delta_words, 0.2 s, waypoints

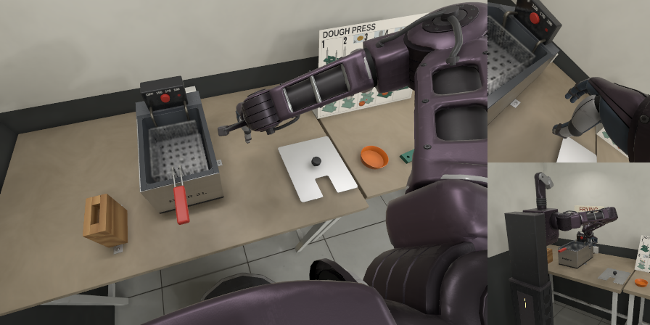R 3 479 403, 1 100 5, -22 -4 97, 52, tips 13 7 105, 20 71 106, 5 72 105, -8 34 55, -18 32 50. Base. Head -16 58. Camera 676, 0 85 53, 100 0 0

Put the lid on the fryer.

R right 68 down 19 away 2 tipnear 1 ccw 1t500500500i500500500m500500500r500500500l500500500 B500500500
